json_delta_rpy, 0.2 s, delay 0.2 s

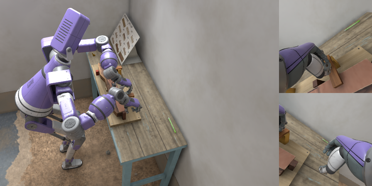R 452 -371 972, 0 0 -100, 100 -1 0, 44, tips 15 17 124, 24 76 125, 6 76 125, -10 40 66. L 477 -158 915, 0 0 -100, -100 0 0, 17, tips 15 -31 124, 23 -65 125, 6 -62 124, -10 -43 56. Base. Camera 109 -1254 2107, 28 64 -72, 94 -33 7

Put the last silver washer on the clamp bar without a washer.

{"left": {"position": {"x": -0.7, "y": -0.2, "z": -1.2}, "grip": 0.03}}
